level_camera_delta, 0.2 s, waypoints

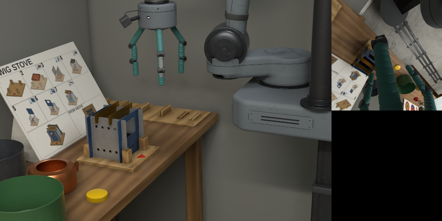R -30 393 1430, 0 100 0, 90 0 -43, 128. Base. Camera 638, -1 32 95, 100 3 0

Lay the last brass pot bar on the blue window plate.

done
